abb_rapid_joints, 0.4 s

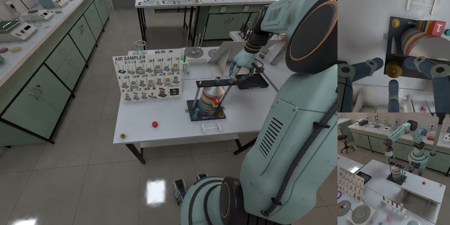R joints 28 19 85 4 68 -91, 452 -238 264, 1 0 -100, 48 88 0, 41, tips 0 -28 147, 25 14 147, -25 14 146. Torso joints 271. Base. Head -12 56. Camera 42 195 679, 55 -12 -83, -21 -98 0
MoveAbsJ [28.4,18.8,85.5,4.3,68.4,-91.0], vmax, fine, tool0;
g_MoveTo 40.9;
Set_thumb [0.0,-28.1,146.7];
Set_index [24.8,14.0,146.6];
Set_middle [-25.1,14.2,146.3];
Set_torso [271.4];
Set_base [0.0,0.0,0.0];
Set_head [-12.0,56.0];

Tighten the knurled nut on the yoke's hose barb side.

MoveAbsJ [28.6,18.8,85.6,4.8,68.2,-142.4], vmax, fine, tool0;
g_MoveTo 31.9;
Set_thumb [0.0,-23.1,146.7];
Set_index [20.8,12.0,146.6];
Set_middle [-21.1,12.2,146.3];
Set_base [0.1,-0.1,0.0];
